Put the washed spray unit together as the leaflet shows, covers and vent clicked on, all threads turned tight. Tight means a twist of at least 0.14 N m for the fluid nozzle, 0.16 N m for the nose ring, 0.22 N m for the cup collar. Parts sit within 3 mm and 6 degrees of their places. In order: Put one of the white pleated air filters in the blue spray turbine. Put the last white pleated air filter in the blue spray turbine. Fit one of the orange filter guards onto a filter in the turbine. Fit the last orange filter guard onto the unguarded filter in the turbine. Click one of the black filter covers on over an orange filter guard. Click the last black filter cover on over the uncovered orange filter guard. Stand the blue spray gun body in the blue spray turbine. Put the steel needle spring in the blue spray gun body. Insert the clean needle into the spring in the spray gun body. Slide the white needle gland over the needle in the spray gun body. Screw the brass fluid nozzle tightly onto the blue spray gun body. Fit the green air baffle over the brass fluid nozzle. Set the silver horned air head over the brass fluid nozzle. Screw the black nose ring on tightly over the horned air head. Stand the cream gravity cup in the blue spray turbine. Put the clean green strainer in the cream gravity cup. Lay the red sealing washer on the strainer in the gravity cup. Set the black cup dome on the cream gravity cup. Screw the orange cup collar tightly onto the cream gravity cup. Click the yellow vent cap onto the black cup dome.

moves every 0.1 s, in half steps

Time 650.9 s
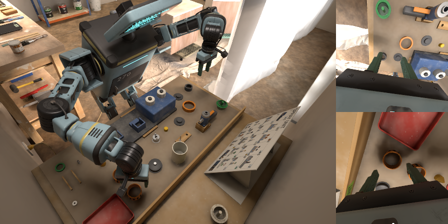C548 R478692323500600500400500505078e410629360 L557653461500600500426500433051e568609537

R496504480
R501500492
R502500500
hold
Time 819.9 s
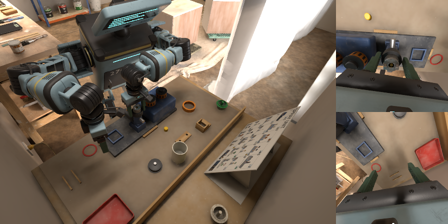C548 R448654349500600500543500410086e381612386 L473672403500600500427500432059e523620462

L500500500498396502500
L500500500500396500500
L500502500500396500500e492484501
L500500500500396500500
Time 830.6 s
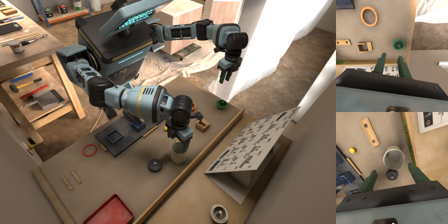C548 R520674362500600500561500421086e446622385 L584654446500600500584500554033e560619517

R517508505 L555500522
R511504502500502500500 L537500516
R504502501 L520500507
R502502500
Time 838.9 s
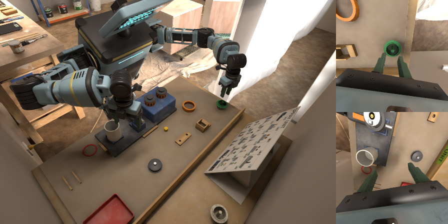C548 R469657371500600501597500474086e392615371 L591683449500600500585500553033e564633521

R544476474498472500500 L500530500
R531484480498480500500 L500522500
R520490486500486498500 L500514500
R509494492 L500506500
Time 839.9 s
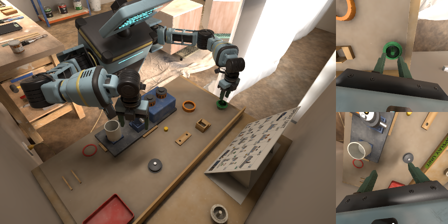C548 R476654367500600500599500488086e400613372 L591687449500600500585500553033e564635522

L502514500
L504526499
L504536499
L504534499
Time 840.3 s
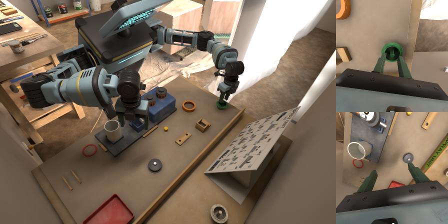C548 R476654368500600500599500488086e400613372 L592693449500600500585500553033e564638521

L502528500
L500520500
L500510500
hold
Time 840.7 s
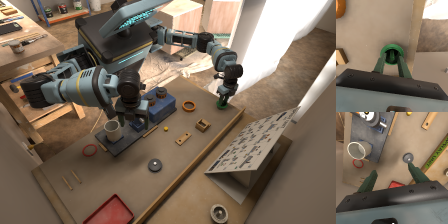C548 R476654368500600500599500488086e400613372 L592696449500600500585500553033e564640521

hold
L500500500500500500477
hold
hold
hold
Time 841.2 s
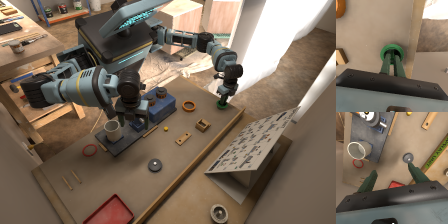C548 R476654368500600500599500488086e400613372 L592696449500600500585500553011e564640521

hold
hold
L500482500
L500460500
L500436500e498464498
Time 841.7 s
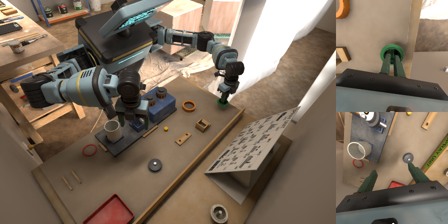C548 R476654367500600500599500488086e400613372 L592691449500600500585500553011e564638521

L498420500
L498408500
L498404500
L500400500
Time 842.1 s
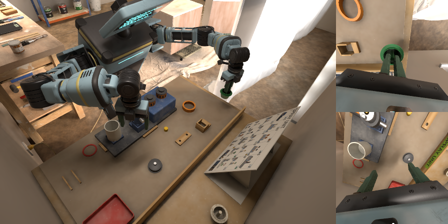C548 R476654368500600500599500488086e400613372 L592671449500600500585500553011e563629520

L500400502e485448482
L498404502e482446481
L498412500
L500426500
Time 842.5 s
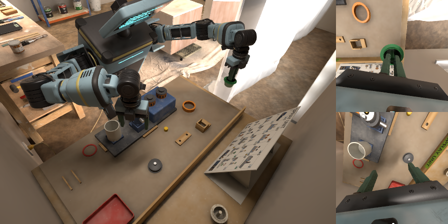C548 R476654368500600500599500488086e400613372 L592651449500600500585500553011e559619516

L500444500
L500472500
L500492500
hold
hold
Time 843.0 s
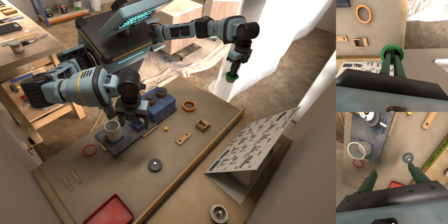C548 R476654368500600500599500488086e400613372 L592645449500600500585500553011e557615514

B500500497
B501500488
B502500475
B504499461
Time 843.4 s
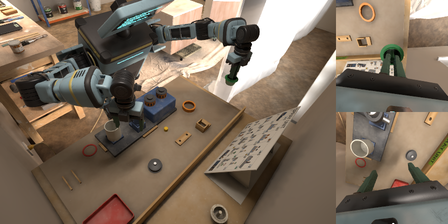C548 R469653365500600500598500483086e395613373 L589645441500600500587500549011e558615509

B505499449
B506499440
B506498433
B507498428
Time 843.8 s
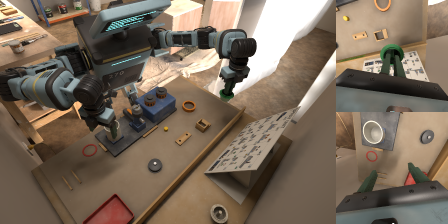C548 R443654358500600500594500465086e374613378 L575645410500600500595500532011e557615484

B507498425
B507498424
B507499427
B506499432
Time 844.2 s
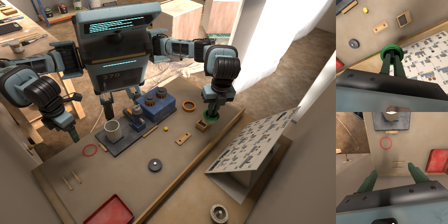C548 R411654355501600500583500445086e348613391 L551645377500600500599500510011e550615453

B506499438
B505499448
B504499459
B503499472
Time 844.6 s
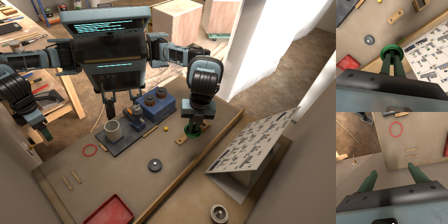C548 R390654358501600500574500433086e331613404 L532645358500600500600500495011e541615432

B501500485
hold
hold
hold
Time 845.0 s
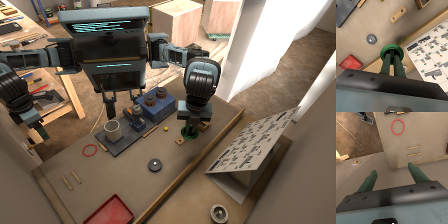C548 R388653359500600500573500432086e329613406 L530645357500600500600500494011e539615429

hold
hold
L492502503500494500500
L485504507500486500500
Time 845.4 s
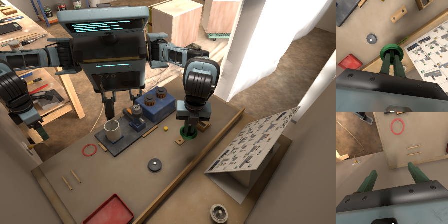C548 R388654359500600500573500432086e329613406 L529645357500600500600500497011e540615430

L475506509500478500500
L468506512500470500500
L462508513500466500500
L460510513500464502500
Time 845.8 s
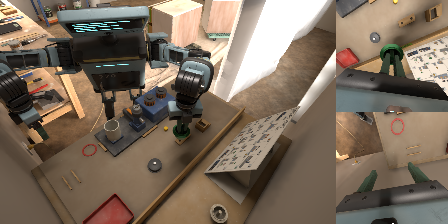C548 R388654359500600500573500432086e329613406 L521647360500600500598500519011e541616430

L460510513500462502500
L460510515500462500500
L458508516500462500500e500496500
L456508514500462502500e498492502
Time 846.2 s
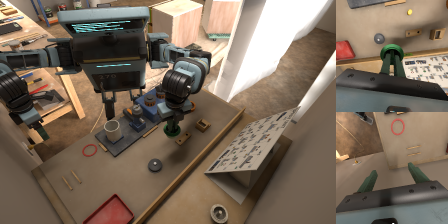C548 R388654358500600500573500432086e329613406 L512649363500600500589500547011e542617430

L458508514500462500500e498496502
L458510516500462500500
L458510516500462500500
L458510514500462502500
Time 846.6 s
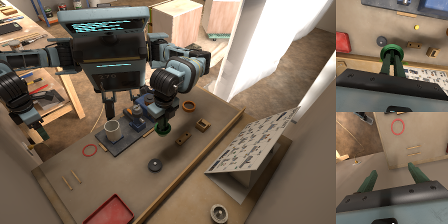C548 R388654359500600500573500432086e329613406 L503651366500600500572500570011e541616430

L458510514500462502500
L458510514500462500500
L458508516500462500500
L458508516500462500500e489492496
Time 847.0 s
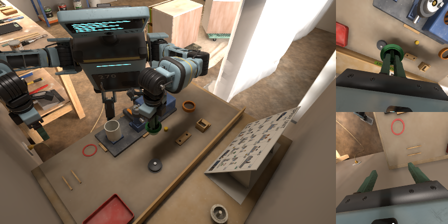C548 R388654359500600500573500432086e329613406 L494653369500600500549500587011e540616429

L460508513500462502500e489492496
L458510514500462502500e487494494
L460512515500462500500
L460510515500462500500
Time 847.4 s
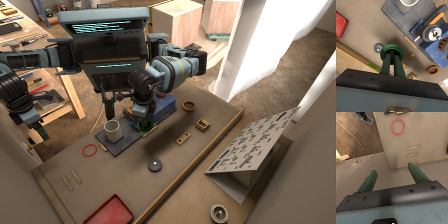C548 R388654358500600500573500432086e329613406 L485655372500600500523500597011e537615428

L458506514500462500500
L458508514500462500500
L458510514500462500500
L458510516500462502500
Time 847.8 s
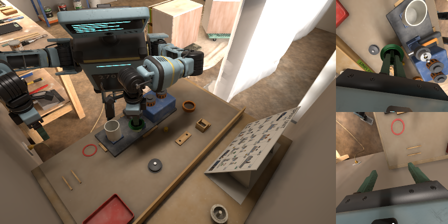C548 R388654359500600500573500432086e329613406 L476657376500600500494500600011e533614426

L458510516500462502500e483490495
L458508514500464500500
L458508514500462500500
L460510513500462500500
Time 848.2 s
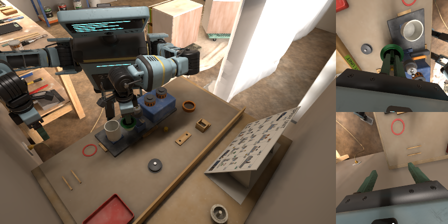C548 R388654359500600500573500432086e329613406 L467659379500600500466500594011e529613425

L460510515500462500500
L458510516500462502500
L454510517500462502500e473488495
L452512517500462500500
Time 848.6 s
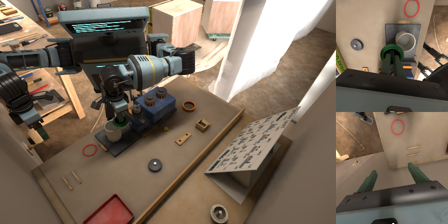C548 R388654359500600500573500432086e329613406 L457661382500600500441500581011e523611423

L452512515500462500500
L454514515500464500500
L462514513500466500500
L472512511498470500500
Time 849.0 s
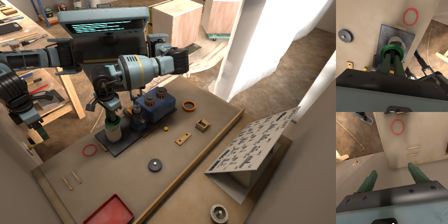C548 R388654358500600500573500432086e329613406 L448664385500600500422500563011e516610421

L481508508498478502500
L491506504500486502500
L496504501500492500500
L498502500
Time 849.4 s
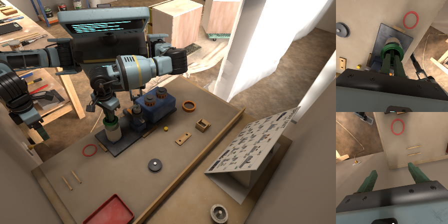C548 R388654358500600500573500432086e329613406 L446665386500600500416500555011e515610421

hold
hold
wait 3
L498506500
L496512503502498500500
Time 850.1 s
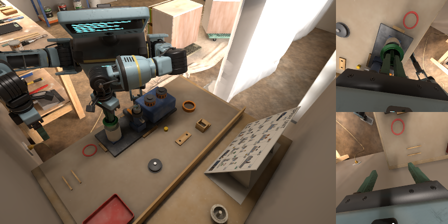C548 R388654359500600500573500432086e329613406 L446666386500600500416500555011e515610421

L496516503
L498518500500500500500
L500524500e502506498
L502530500e501510496
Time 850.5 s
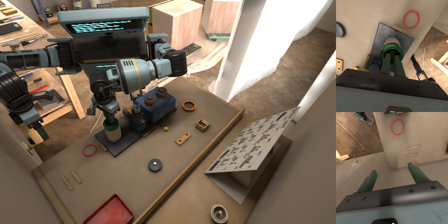C548 R388653359500600500573500432086e329613406 L445670386500600500416500554011e515612420

L502530500e501510496
L500524500
L500514500
L500506500
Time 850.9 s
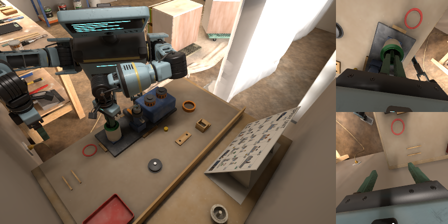C548 R388654359500600500573500432086e329613406 L445675386500600500416500554011e515614419

hold
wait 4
L500502500500500500516
hold
hold
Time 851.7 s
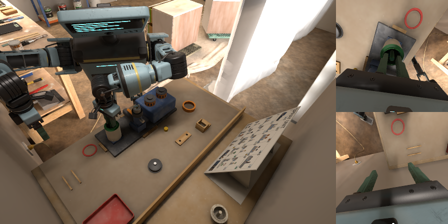C548 R388654359500600500573500432086e329613406 L445675386500600500416500554027e515614419

hold
hold
hold
R507510503 L500478500
R515522505 L504456497500498500505
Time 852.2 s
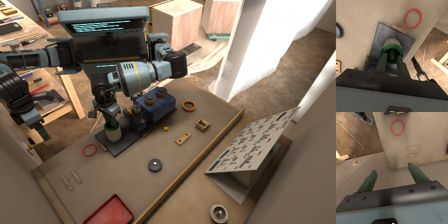C548 R389655359500600500573500432086e329613406 L445672386500600500416500554027e515613420

R522532508 L518448489500490500500
R528540509 L536456477500480500510
R535550512 L556466463500472500500
R539556513 L567478457500466500508e531490515
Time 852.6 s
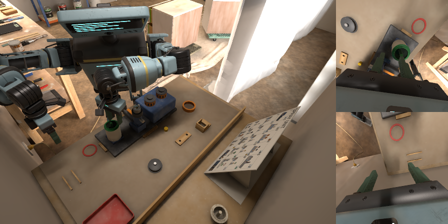C548 R395664361500600500573500432086e331616404 L455663380500600500408500540046e519610422

R539558513 L571486454500462500500e529492513
R539560515 L571484452500462500507
R541560515 L571484452500462500500
R541562515 L571486454500462500508
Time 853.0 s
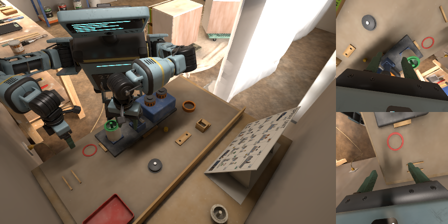C548 R404677364500600500573500432086e335620400 L470660370500600501401500512061e524609424

R541560515 L571484454498462500500
R539558515e529514482 L571484454498464500508
R539556513 L571484452500464500500
R537552512 L569484453500462500506e496496499
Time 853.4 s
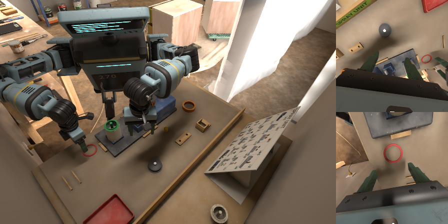C548 R413690368500600500573500432086e341623396 L486657360499600501401499484076e527610425

R530546511 L563486458500466498500
R524536510 L556486463498470498500
R518528507 L542492472500478500500
R511516504 L529494480500486500500
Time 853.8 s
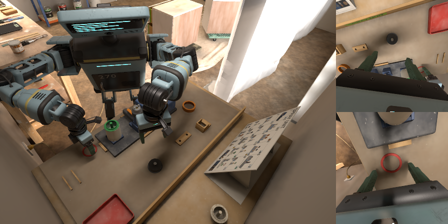C548 R418697369500600500573500432086e346627394 L497654353500600501406500465077e526610424

R507510503 L514498489500492500500
L504498497500496498503
hold
hold
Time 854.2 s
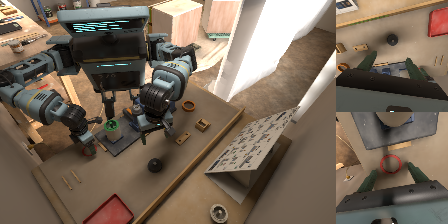C548 R418698370500600500573500432086e346627393 L498654353501600501408501462080e525610424

hold
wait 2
R498516500
R496532503
R496536503
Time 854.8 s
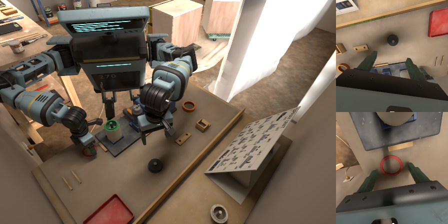C548 R418701370500600500573500432086e346629393 L498654353501600501407501462080e525610424

R498528500
R500514500
hold
hold
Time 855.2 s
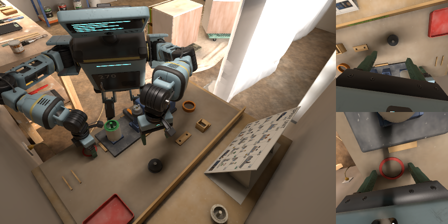C548 R418705370500600500573500432086e346631393 L498654353501600501407501462080e525610424

R500500500500500500480
hold
hold
hold
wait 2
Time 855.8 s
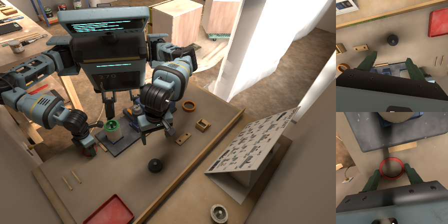C548 R418705370500600500573500432067e346631393 L498654353501600501407501462080e525610424

R500482502
R503460504
R511436506500504500500
R518422511500510500500
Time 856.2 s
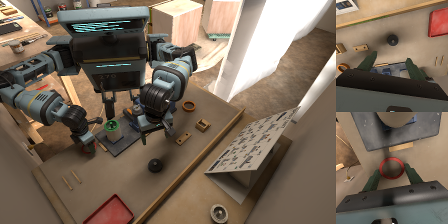C548 R418697371500600500572500431067e346627393 L498654353501600501407501462080e525610424

R525408516500514500500e518446507
R530402521500514502500
R537402524500514502500
R542410527500516500500 L500500500
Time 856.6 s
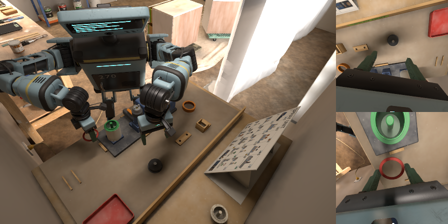C548 R425677375500600500565500424067e351616395 L498654353501600501407501462080e525611424

R551432533500524500500
R560460538500530500500
R564488541500530500500
R562502539500528500500
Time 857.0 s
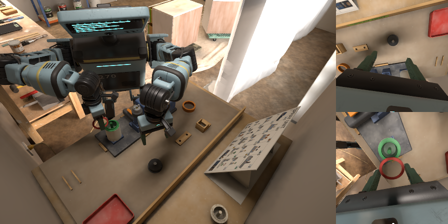C548 R437667383500600500548500413067e362609395 L498654353501600501407501462080e525611424

R546510528500522498500
R525510516502514498500
R512508508502506500500
R505504503500502500500
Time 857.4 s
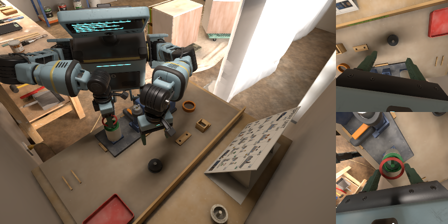C548 R444668387500600500538500407067e368608395 L498654352501600501407501462080e525611424

hold
hold
hold
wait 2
R501508496
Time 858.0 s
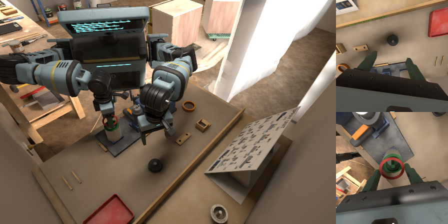C548 R444669387500600500538500407067e368608395 L498654352501600501407501462080e525611424

R503516493
R503520495
R502520498
R500524500
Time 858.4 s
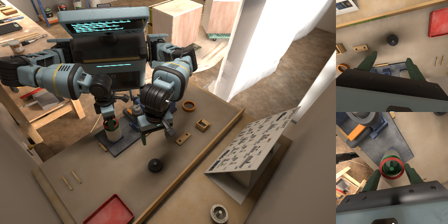C548 R445672386500600500538500407067e369610394 L498654352501600501407501462080e525611424

R500526500
R500516500
R500506500
R500502500
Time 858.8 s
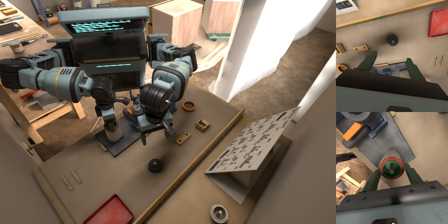C548 R445676386500600500538500407067e369612393 L498654352501600501407501462080e525611424

hold
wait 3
R500500500500500500516
hold
hold
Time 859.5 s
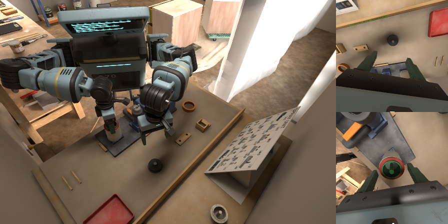C548 R445676386500600500538500407083e369612393 L498654353501600501407501462080e525611424

hold
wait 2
R500478500 L500520500
R496454499e496474511 L500542500
R475440486e476470515 L502566500
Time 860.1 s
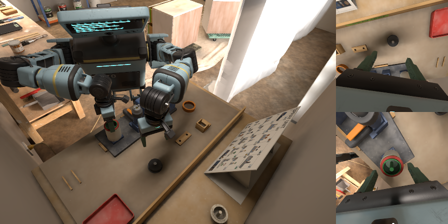C548 R445671386500600500538500407083e368609394 L498659352501600501407501462080e526612424

R450442473 L502582500
R425454459 L500596498e520536498
R410470451 L498598498498500502500e517536495
R401478449 L500592500
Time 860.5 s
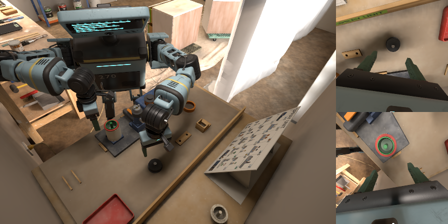C548 R430661378500600500538500407083e355607397 L498678352500600500407500462080e530620423

R403480449 L500578500
R401480447 L500558500
R403480449 L500538500
R410480451 L500520500
